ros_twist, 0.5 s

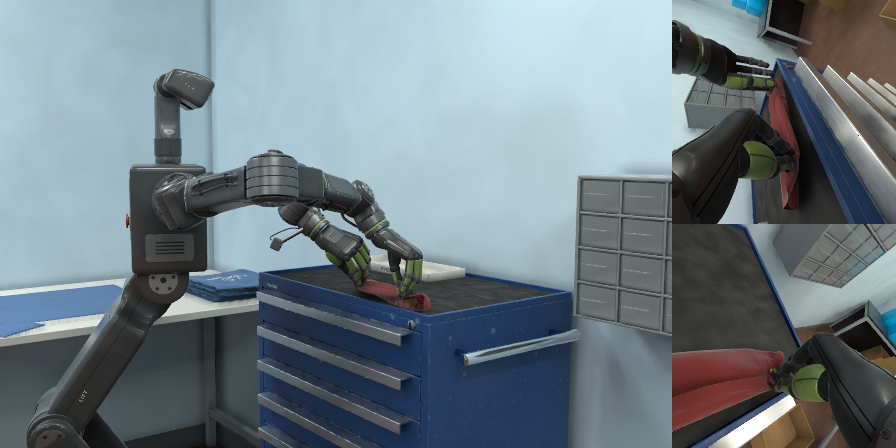R 496 -339 42, -2 0 -100, 88 -47 -1, 0, tips 13 42 126, 21 51 126, 4 50 127, -12 47 122, -28 49 110. L 442 -177 41, 54 17 -83, -39 92 -6, 0, tips 14 -40 126, 20 -52 126, 3 -50 126, -13 -47 122, -28 -49 109. Base. Camera -44 -1848 343, 25 96 -10, 97 -25 0

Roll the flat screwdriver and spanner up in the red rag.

right_twist: {linear: {x: -0.004, y: -0.001, z: -0.009}, angular: {x: 0.00, y: -0.01, z: 0.03}}
right_gripper: {position: 0.001}
right_thumb: {thumb_x: 0.000, thumb_y: 0.000, thumb_z: 0.000}
right_index: {index_x: 0.000, index_y: 0.000, index_z: 0.000}
right_middle: {middle_x: 0.000, middle_y: 0.000, middle_z: 0.000}
right_ring: {ring_x: 0.000, ring_y: 0.000, ring_z: 0.000}
right_little: {little_x: 0.000, little_y: 0.000, little_z: 0.000}
left_twist: {linear: {x: -0.005, y: -0.003, z: -0.009}, angular: {x: 0.00, y: -0.03, z: 0.00}}
left_gripper: {position: 0.000}
left_thumb: {thumb_x: 0.000, thumb_y: 0.000, thumb_z: 0.000}
left_index: {index_x: 0.000, index_y: 0.000, index_z: 0.000}
left_middle: {middle_x: 0.000, middle_y: 0.000, middle_z: 0.000}
left_ring: {ring_x: 0.000, ring_y: 0.000, ring_z: 0.000}
left_little: {little_x: 0.000, little_y: 0.000, little_z: 0.000}
cmd_vel: {linear: {x: 0.000, y: 0.000}, angular: {z: 0.000}}
